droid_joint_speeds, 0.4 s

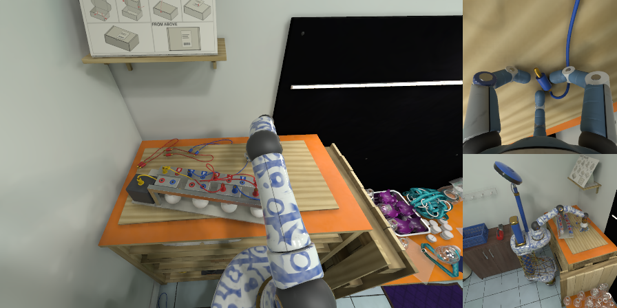R joints -11 63 -27 63 30 60 -41, 664 -21 872, 1 3 -100, 92 39 2, 34, tips 0 -25 132, 22 13 132, -21 12 132. Torso joints 571. Base. Head -3 46. Camera 21 147 1597, 70 -3 -72, -5 -100 0

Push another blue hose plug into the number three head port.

[0.00, 0.00, 0.00, 0.00, 0.00, 0.00, 0.00, 0.85, 0.000, 0.017, -0.005, -0.020, -0.010, -0.008, 0.017, -0.010, -0.012, 0.000, 0.000, 0.000, 0.000, 0.00, 0.00]
